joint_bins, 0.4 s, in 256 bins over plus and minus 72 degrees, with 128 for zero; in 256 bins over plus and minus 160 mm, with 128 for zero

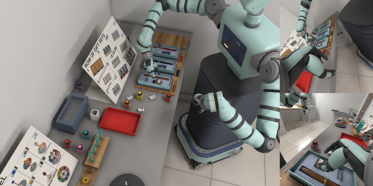R joints 65 65 -72 100 139 -51 -7, 436 -122 82, -46 33 -83, 57 82 1, 24, tips 13 14 105, 13 64 105, 5 38 57. L joints 29 47 -8 129 124 -115 11, 360 177 148, 0 0 -100, -9 100 0, 23, tips 13 -14 104, 13 -64 105, 6 -37 62. Torso joints 238. Base. Camera 848 718 1142, -21 -57 -79, -94 35 0

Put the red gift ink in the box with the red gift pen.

130 130 129 131 129 126 131 73 128 128 128 128 128 128 128 127 132 128 128 128 128 128 128 128 74 128 128 128 128 128 128 128 128 128 128 128 128 128
